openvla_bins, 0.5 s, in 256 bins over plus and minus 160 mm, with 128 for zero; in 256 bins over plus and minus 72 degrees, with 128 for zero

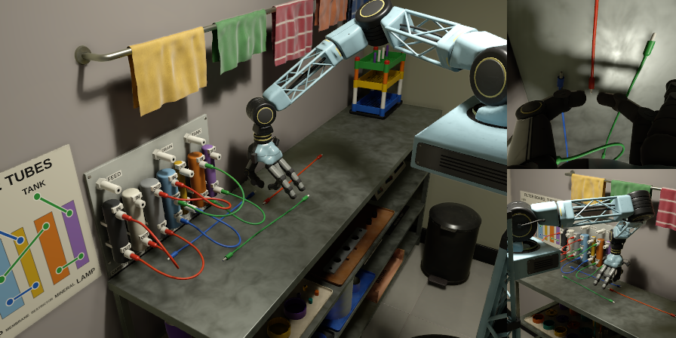R 44 64 1609, 7 90 43, 83 18 -52, 16, tips 0 -21 158, 30 124 157, 0 19 160, -30 124 157. Base. Camera 867, -4 -88 -46

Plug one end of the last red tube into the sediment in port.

138 150 148 129 129 128 28 128 128 128 128 128 128 128 128 128 128 128 128 128 128 128
